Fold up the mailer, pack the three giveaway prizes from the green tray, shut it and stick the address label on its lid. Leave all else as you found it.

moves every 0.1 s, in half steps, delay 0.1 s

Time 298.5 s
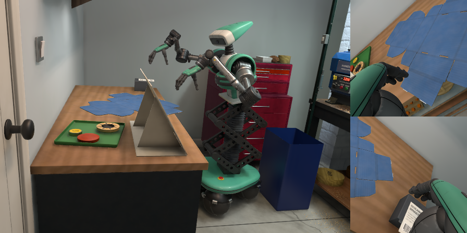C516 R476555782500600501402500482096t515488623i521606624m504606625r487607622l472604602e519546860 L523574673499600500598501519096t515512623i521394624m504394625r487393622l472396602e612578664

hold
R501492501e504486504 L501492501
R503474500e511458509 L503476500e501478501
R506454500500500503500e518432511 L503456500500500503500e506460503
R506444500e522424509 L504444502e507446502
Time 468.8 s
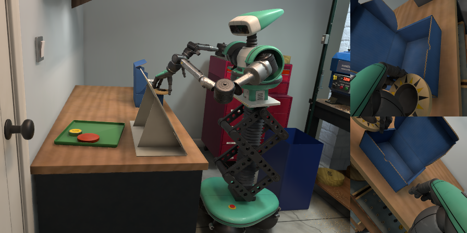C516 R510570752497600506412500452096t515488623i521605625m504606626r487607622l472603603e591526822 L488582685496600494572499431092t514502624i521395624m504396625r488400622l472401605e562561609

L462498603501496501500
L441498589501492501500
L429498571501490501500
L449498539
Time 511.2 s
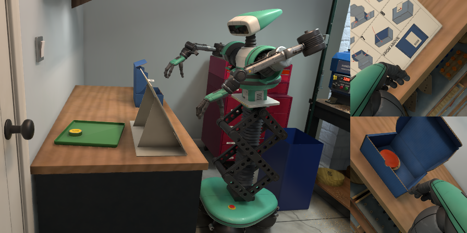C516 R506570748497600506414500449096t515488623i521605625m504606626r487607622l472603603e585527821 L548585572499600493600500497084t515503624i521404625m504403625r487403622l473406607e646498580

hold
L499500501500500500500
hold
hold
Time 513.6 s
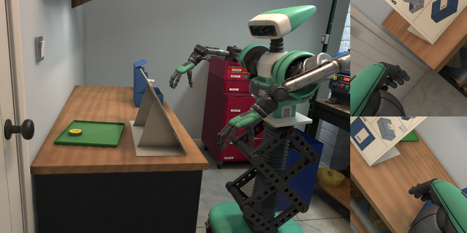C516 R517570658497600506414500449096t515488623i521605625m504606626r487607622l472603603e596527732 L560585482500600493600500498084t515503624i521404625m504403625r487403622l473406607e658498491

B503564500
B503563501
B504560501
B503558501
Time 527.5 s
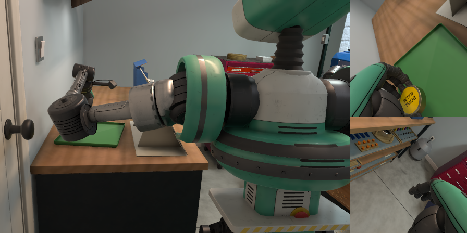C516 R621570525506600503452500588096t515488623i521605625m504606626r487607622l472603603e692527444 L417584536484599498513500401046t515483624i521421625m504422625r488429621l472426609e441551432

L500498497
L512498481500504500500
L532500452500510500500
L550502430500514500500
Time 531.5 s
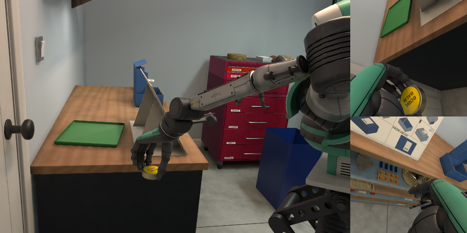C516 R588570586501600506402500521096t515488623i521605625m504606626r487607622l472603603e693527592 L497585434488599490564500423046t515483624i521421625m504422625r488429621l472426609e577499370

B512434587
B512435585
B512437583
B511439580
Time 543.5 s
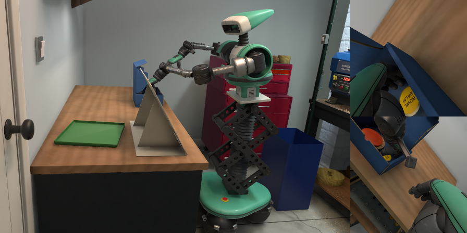C516 R503570773497600506412500453096t515488623i521605625m504606626r487607622l472603603e585527842 L463604721500599484600500502081t515500624i521402625m504407626r487407622l473407608e541551663

hold
Li500503500
hold
hold
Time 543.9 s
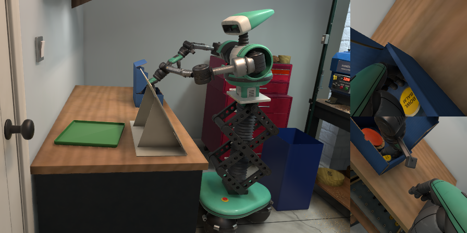C516 R503570773497600506412500453096t515488623i521605625m504606626r487607622l472603603e585527842 L463604721500599485600500502078t515500624i521407625m504407626r487407622l472406607e541551663

hold
hold
L500468500e490466495
L500432500e486448491
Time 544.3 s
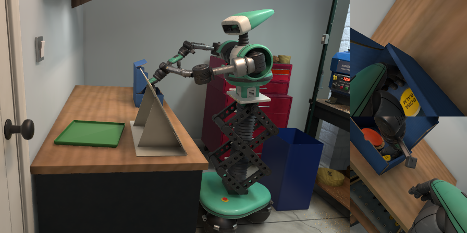C516 R503570773497600506412500453096t515488623i521605625m504606626r487607622l472603603e585527842 L463604721500599485600500502077t515500624i521408625m504407626r487407622l472406607e541549662

L503402500e485434487
L514400498
L542418486500504500500i500499500
L569448469501508499500
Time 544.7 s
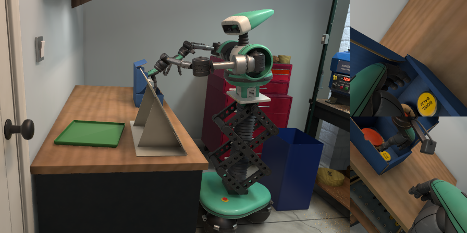C516 R503570773497600506412500453096t515488623i521605625m504606626r487607622l472603603e585527842 L466583721500599485600501501078t515500624i521408625m504407626r487407622l472406607e539539657

L575476440501512499500
L570488417504514499500t500497500i500503500m500502500r500503500l500502501e528504379
L568490405506510497500t500491500i500509500m500508500r500508500l500508502e539502377
L568486405509506498500t500488500i500512500m500512500r500512500l500511502e549502385
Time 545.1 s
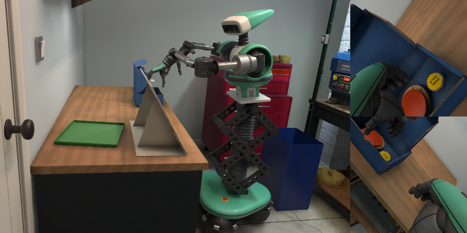C516 R503570773497600506412500453096t515488623i521605625m504606626r487607622l472603603e585527842 L479580709498599487600501493075t515498624i521409625m504408626r488408622l472407608e544539633

L569480410509500498500t500488500i500512500m500512500r500512500l500506501e557502393
L569472412511496498500t500496500i500502500m500501500r500505500l500504500e564498401
L569464412513490496500t501485498i500507499m500503499r500503500l500504500e569494410
L563464418513488496500t500498500i500502500m500503500e570492420
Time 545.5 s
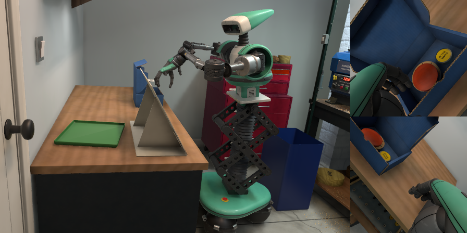C516 R503570773497600506412500453096t515488623i521605625m504606626r487607622l472603603e585527842 L495574688499600496600501495051t515485624i521420625m504418625r488420622l472418610e557539612

L539476448509492498500t500492499i500506499m500505499
L515492481t499504501i500499500m500502500r500501500
L501500499
hold
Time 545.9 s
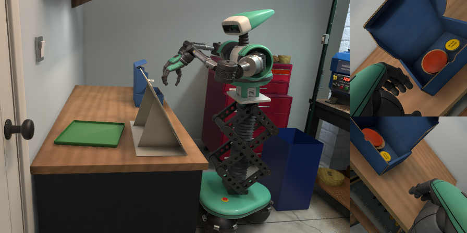C516 R503570773497600506412500453096t515488623i521605625m504606626r487607622l472603603e585527842 L501571682500600500600500498043t515481624i521424625m504422625r488421622l472420610e563538606

Lt500502500 B500500499
B501501490
B502502473
B504504455
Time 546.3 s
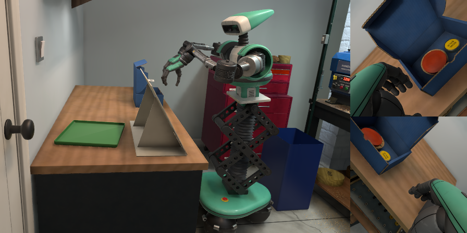C516 R504570775497600506411500455096t515488623i521605625m504606626r487607622l472603603e589527843 L500571684500600500600500497047t515484624i521423625m504422625r488422622l472420610e559538607

B505504442
B506504436
B506504437
B505504445
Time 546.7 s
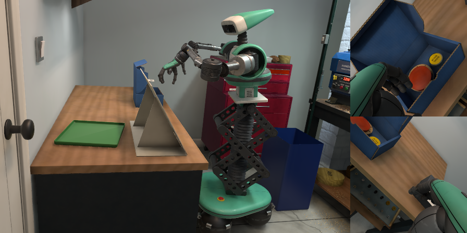C516 R513570791498600506404500470096t515488623i521605625m504606626r487607622l472603603e609527844 L494571702500600500598500480047t515484624i521422625m504422625r488422622l472420610e539538617

B504503459
B502502479
hold
hold
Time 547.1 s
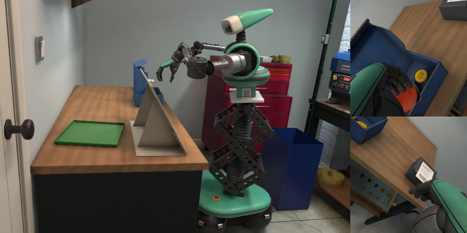C516 R520570799499600506402500480096t515488623i521605625m504606626r487607622l472603603e618527843 L491571713500600500596500471047t515484624i521422625m504422625r488422622l472420610e530538622

hold
hold
hold
hold
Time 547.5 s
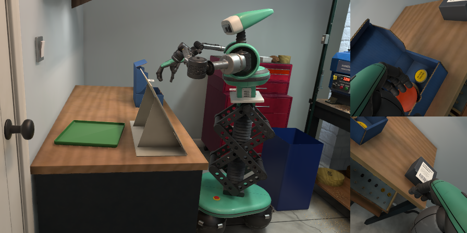C516 R520570799499600506402500480096t515488623i521605625m504606626r487607622l472603603e618527843 L492571712500600500596500471047t515484624i521422625m504422625r488422622l472420610e531538622

Ri498501499m500489500r500497501
Ri496501499m500467492r500477499l501489504
Ri495501499m502443467r501443481l504459503
Rm503451452r502440455l507439480
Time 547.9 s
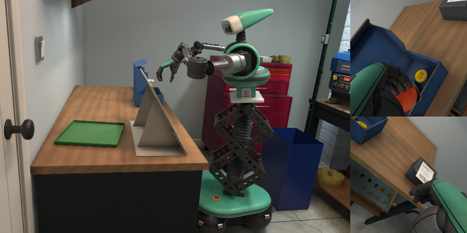C516 R520570799499600506402500480083t515488623i518602625m504570616r487578620l474587610e618527843 L492571712500600500596500471047t515484624i521422625m504422625r488422622l472420610e531538622

Ri498504498m503474460r502462448l505451454
Rr501488467l503479455
Rm500499494r501499489l500498475
Rm500500497r501500498l500500495
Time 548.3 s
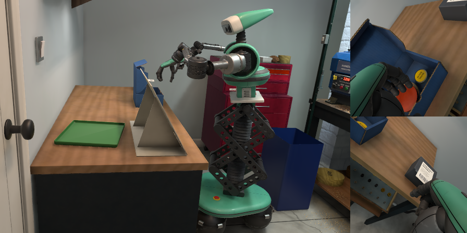C516 R520570799499600507402500480069t515489623i516602625m506544576r490540570l479538562e618527843 L492571712500600500596500471047t515484624i521422625m504422625r488422622l472420610e531538622

Rr501500498l501500498
Rm500500499r500500498
Rr500500498l500501498
Rr500500498
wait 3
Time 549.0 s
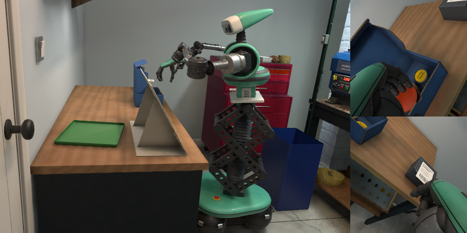C516 R520570799499600506402500480070t515488623i516602625m506544574r490540567l479539560e618527843 L492571712500600500596500471047t515484624i521422625m504422625r488422622l472420610e531538622

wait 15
R467498473489498497500t500506501i499499500 L504466478506486497500
R436494448480494493500t500513502i499493501 L505434455512474495500
R418494434476492492500t500517501i499489500 L497418446514468492500
R415494434475494493500t500514500i500493499 L488422451515468489500
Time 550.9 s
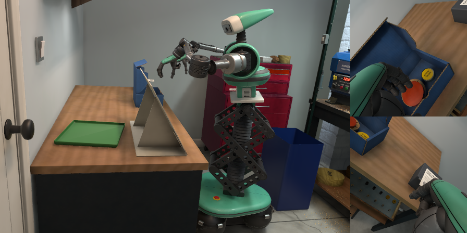C516 R507570789503600493403502476050t515503624i515591627m506544574r490540567l479539560e602534843 L492558704503600508599498488047t515484624i521422625m504422625r488422622l472420610e533535618

R418494434473494492500t500512500 L475420458517468489500
R419494436475494493500t500512500i500495499 L462420467517470489500e502472496
R419494436475494493500t500515500i500489500 L441428480517476492500
R419496436475494493500i500488500 L422440495514482495500
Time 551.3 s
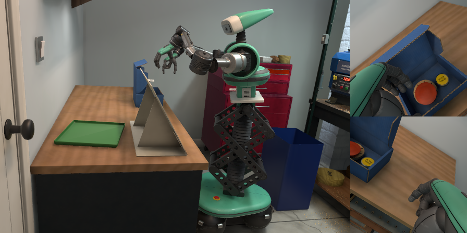C516 R492568776509597477404503472034t515516624i515585625m506544574r490540567l479539560e581542837 L484544699507598520600492505047t515484624i521422625m504422625r488422622l472420610e534529617

R419496436475494493500t500509500i500488500e416518452 L409452505513486496500
R418496437475494493500t500501500i500489500e419514447 L405462509512488495500t500499500
R418494437473494495500t500501500i500495500e423514440 L402476508512488492500
R419496436473494495500t500499500e424512432 L399490506512488486500
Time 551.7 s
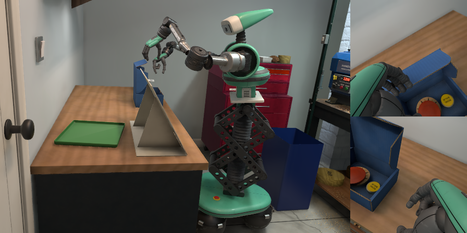C516 R475568762517590461406503467020t515522624i515571626m506544574r490540567l479539560e563546825 L465536700509595530598486514047t515484624i521422625m504422625r488422622l472420610e528526627

R418496434476494495500t501511498i501489498m500500499r500501498l500500499 L404506504512490478500
R418498437476494495500t500501500i500498500m500500501r500501500l501500500 L411518503513490472500
R419496438476496495500t501507499i501492499m499500500r500500499l500500499 L422528504511492471500
R423496443476496495500t500496501i500504501m500500501r500500501l500500501 L435534503508494471500
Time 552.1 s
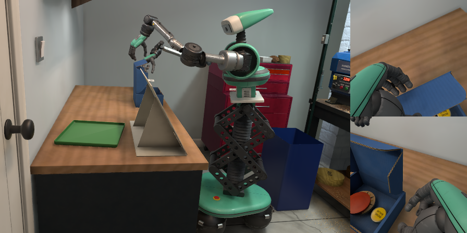C516 R459567748524581446408502462013t515527624i516566625m506544574r491540566l479539559e548546808 L447538701525589539592466518046t515483624i521422625m504422625r488422622l472420610e522523643

R451496461483498496500 L460524501507496480500
R481498485
L500500500500500500500
Ri499500500
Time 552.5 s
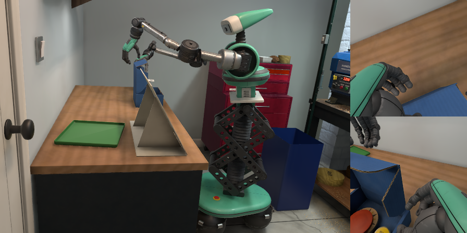C516 R453566743526576441408500461017t515524624i516569626m506544574r490540566l479539560e543544798 L442541701533585542589457518046t515483624i521422625m504422625r488422622l472420610e520521651

R500500503l500500499 L501500501
hold
hold
hold
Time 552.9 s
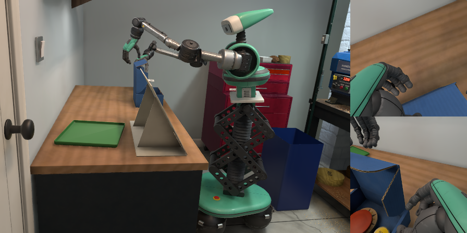C516 R452566743525577441408500461017t515524624i515569626m506544574r490540566l478539559e543545798 L442541701532585542589457518046t515483624i521422625m504422625r488422622l472420610e520521651

R500498500 L500500500
hold
hold
hold
R503498492 L506516500
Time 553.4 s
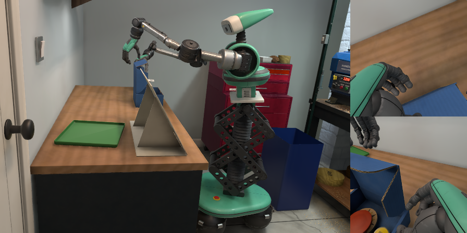C516 R452566743525577441408500461017t515524624i515569626m506544574r490540566l478539559e543544798 L442542701532585542589457518046t515483624i521422625m504422625r488422622l472420610e520521652

R508498482 L511532500
R511500476 L514540501
R510500475 L514538501t500497500i500502500m500502500r500503500l500501500
R509500478 L511540503t500495500i500504500m500505500r500505500l500503500
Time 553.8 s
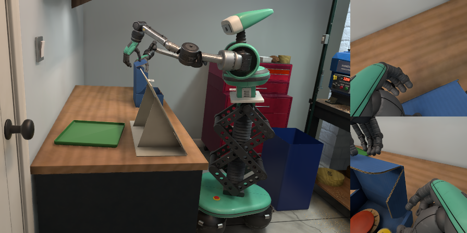C516 R454566739525577441408500461017t515524624i515569626m506544574r490540566l478539559e543546799 L444549702532585542589458518046t515484624i521423625m504422625r488422622l472420610e521527647

R509502478 L507540502499500501500r500505500l500503500e505520479
R511504479 L511536503498500507500i500504500m500505500r500504500l500504500
R512504481 L518530502498500513500i500501500m500499500r500504500l500505500
R517510489i500501500 L528522504495500521500t500492499i500501500m500499500
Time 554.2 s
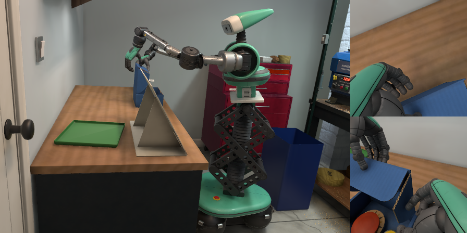C516 R456567735525577441408500461017t515524624i515569626m506544574r490540566l478539559e544547799 L446555702530586541590460518040t515483625i521427625m504428625r488427622l472424610e522531640

R524514497 L535514506493498528500m500499500
R527520503 L542512507493498534500
R527522503 L545516508491500538500t500493499i500502500m500502500r500501500l500502500
R524526502e517514525 L546520509491500538500
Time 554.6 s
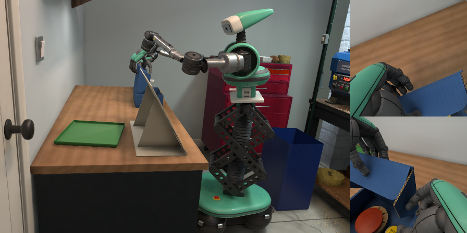C516 R460570735525577441408500461017t515524624i515569626m506544574r490540566l478539559e548551804 L453557704511592537596481520037t516479624i521427625m504427625r488429622l472427610e527536629

R523526501 L545522508491500538500
R520528501i501501500 L542526507491500538500
R517526501 L538528509493500536500e523514468
R511518500 L524522505496500522500e515506481
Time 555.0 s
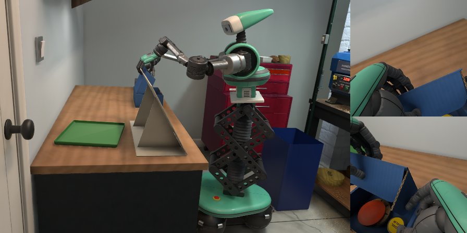C516 R465576736525577441408500461017t515524624i515569625m506544574r490540566l478539559e551554808 L462561706482593531597512520033t516477624i521429625m504428625r488429622l472429610e532539621

hold
L499506499
Ri500499500 L496506498500500500500
hold
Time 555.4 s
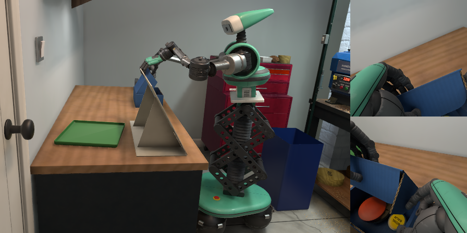C516 R466577736525577441408500461018t515524624i515570625m506544574r490540566l478539559e552554809 L464562706479593531597516520033t516477624i521429625m504428625r488429622l472429610e533539619

hold
R490500539 L513518502495498515500
R482500581 L528530504493498531500
R484498607501502501500 L536540507493500539500t499495500i500502500m500502500l500503500
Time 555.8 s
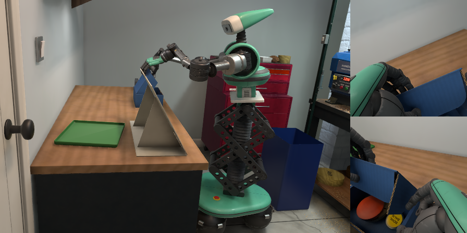C516 R464577744525577441408500461018t515524624i515570625m506544574r490540566l478539559e552554810 L466564706469591528595526519033t517476624i521429625m504428625r488429622l472429610e534541618

R490496607503504506500 L534540507493500539500
R494496606508508512500 L529544506493500539500
R497496603509514516500e540494550 L525544504493498539500t499496499
R503496598513518520500e553494557 L522546504491498541500t499494499i500503500m500503500
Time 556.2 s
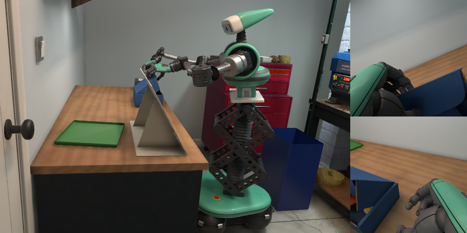C516 R463576768514581444406493468018t515524624i515569625m506544574r490540566l478539559e559553818 L473572708442578523581556517030t516475624i521431625m504429625r488429622l472431610e537548616

R509494592516520523500e561496558 L521544505493498536500t499496499i500502500m500502500
R514494580516520526500e566496554 L520540507498500515500t500499500i500501500m500501500r500501500
R517494569516520526500 L520534507503500492500t501500500i500499500m500499500r500501500l501500500
R517494560514522525500 L517522506505500473500t501500500i500498500r500499500l500499500
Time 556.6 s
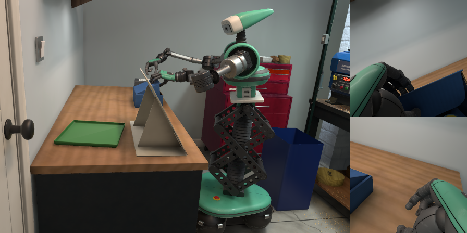C516 R465575783493588452404481479018t515524624i515569625m506544574r490540566l478539559e572552829 L476579708435573522576563516033t516478624i521431625m504428626r487428622l472431610e538554617

R519496553514522525500 L514514506507500464500t501500500i500497500m500499500r500499500l500498500e494488500
R519496548516522526500 L510506505507500461500i500497500m500499499r500500499l499497500e492480500
R519496542517522525500 L507506502506500459500t500503500i500494500m500497499r500497499l500493500
R521496538517522525500 L504506502500498459500t499504499i500494500m500496499r500497499l500490500
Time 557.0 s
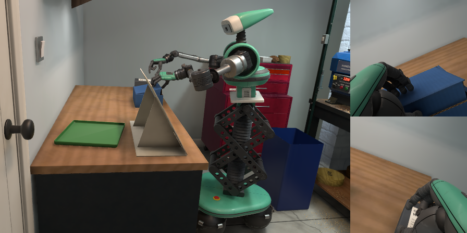C516 R468574795467589467407463492018t515524624i515569625m506544574r490540566l478539559e585549837 L480582710460588526591536518041t516481625i521426625m504424625r487422622l472425610e537551617

R523498534516522526500 L503506500498496459500m500496499
R524498529516522526500 L504510502495496459500t499502500
R524498527516522526500 L506514503493498460500i500499500
R523496525517522525500 L503516503494498470500m500501500
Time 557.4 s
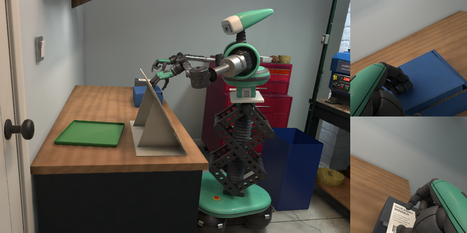C516 R473573802447583484415447500018t515524624i515569625m506544574r490540566l478539559e596547840 L481584710485597521597510520047t515484624i521423625m504420625r487419622l472419610e534549621

R522496521516520523500 L501516501494498481500m500502501r500503500
R514496512509512516500 L503498500
L506474500r500503500e494482500
L510450491r500501500
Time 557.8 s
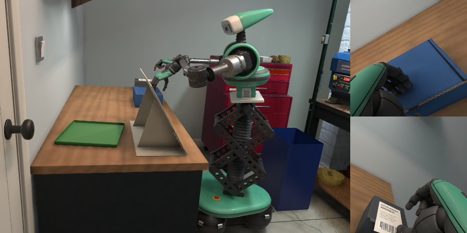C516 R475573804439579492421439503018t515524624i515569625m506544574r490540566l478539559e601549841 L482584710491598519598505520047t515484624i521423625m504422625r487422622l472419610e532548623

L516438479500500500500
L523434468
L524440464
L517462477
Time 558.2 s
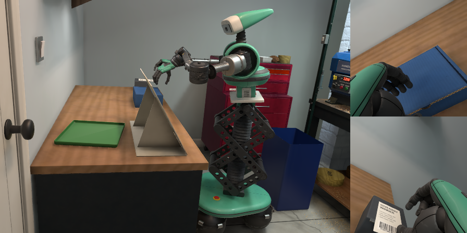C516 R475573804439579492421439503018t515524624i515569625m506544574r490540566l478539559e601549841 L487570704490598520598506520046t515484624i521423625m504422625r487422622l472419610e534542618

L506486492
hold
hold
hold
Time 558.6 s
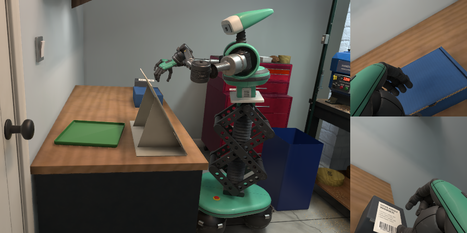C516 R474573804439579492421439503018t515524624i515569625m506544574r490540566l478539559e601549841 L487569703491598519598505520046t515484624i521423625m504422625r487422622l472419610e535542617

hold
R503498500
L503498500
hold
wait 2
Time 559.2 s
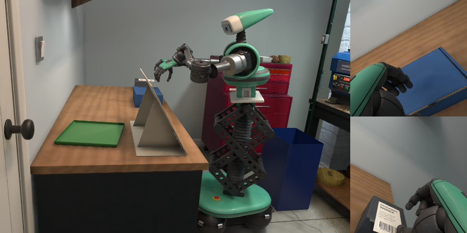C516 R475573804439579492421439503018t515524624i515569625m506544574r490540566l478539559e601548841 L487569703491598519598505520046t515484624i521423625m504422625r487422622l472419610e535542617

R513516505498502513500 L489500491497516500500t500495500i500505500m500505500r500505500l500504500
R525534510497502527500 L481502482496532501500l500509500
R528548504496500531500 L480504478493538501500i500505500m500505500r500505500
R521546502496498531500e547602460 L480502478494538503500t499496500i500505500m500505500r500504500l500503499
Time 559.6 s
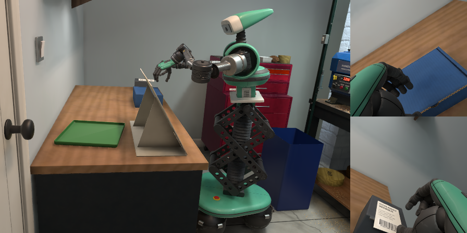C516 R477577805430571492428431504018t515524624i515569625m506544574r490540566l478539559e608555839 L485569701493598518600506506038t516480624i521427625m504427625r488426622l472425610e538541613

R514548506496500531500e546636428 L478500479496538501500t499500500i499500500m500501500r500503500l500501499e527488470
R505548509496502531500 L475502479496540501500t500494499i500502500m500502500
R490546507497502530500 L478502479494540503500t500498500l500501500
R473542500498502524500 L480504478493538501500t500496499m500502499
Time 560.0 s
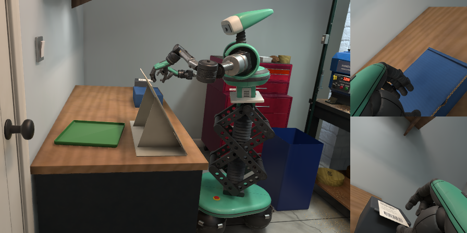C516 R478586806415552490447416506018t515524624i515569625m506544574r490540566l478539559e615585818 L480570696497599515596507474031t515475624i521430625m504430625r488430622l472428609e543539607

R462528494499500514500 L477502478494538500500t501490498i500506499m500504499
R459510491 L475502479496538501500t500501500i500501500m500501500
R459500494 L478502479494538503500t500503501m500499501
R463500496t500503500i500497500 L481502479494540503500i500497501
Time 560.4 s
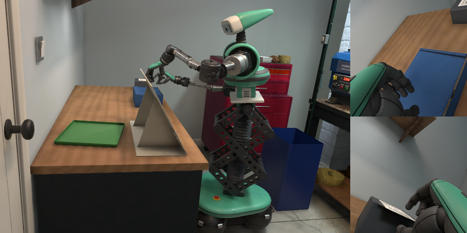C516 R470589805412547490452412506018t515524624i515569625m506544574r490540566l478539559e607595805 L475570691499599511586506449027t515474624i521432625m504432625r488430622l472428609e545539606

R477498499t500505500i500495500 L480502481494540503500m500499500
Rt500505500i500495500 L478502479494540503500
R500498500t500505500i500495500 L478502479493538501500
Rt500504500i500495500 L480502478493538501500
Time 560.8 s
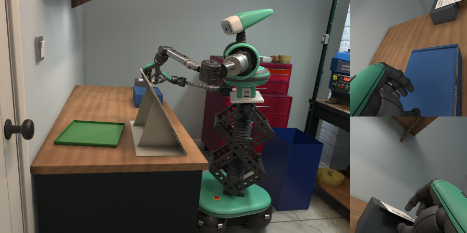C516 R467589804412547490452412506010t515529624i515564626m506544574r490540566l478539559e604594805 L470571687501600506568504427030t515476624i521431626m504431625r488430622l472428609e544539607

R500500500t499504500i500495500 L480502481494540503500
Rt500504500i501495500 L478502479494540503500
Rt500504500i501495500 L478502479494540503500e479494519
Rt500505500i501495500 L481502479494536500500e479494522
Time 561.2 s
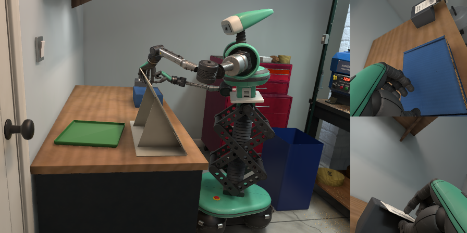C516 R467590804412547490452412506002t515534624i516558626m506544574r490540566l478539559e604595805 L466572682500600502545502411030t515476624i521430626m504431625r488430622l472428609e540540610

Rt500505500i500495500 L489500488496524501500
R500496500t500505500i500495500
R500488500t500505500i500495500
R500474500t500503499
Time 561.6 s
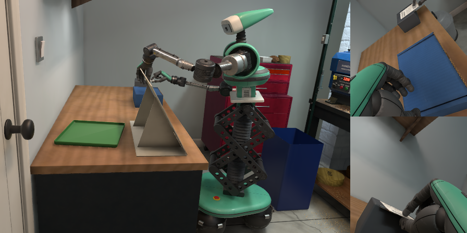C516 R467588804412547490452412506000t515539625i516554626m506544574r490540566l478539559e603594805 L465572681500600500536500407030t515476624i521430626m504431625r488430622l472428609e539540612

R500466500t501508497i502490496m500500498r500500498l501500499
R500462500t502514494i503485494m500500497r500500497l501500497
R501452501t502517493i503485493m500500497
R506444500i502485493m500500497r500500497l501500497e500450565
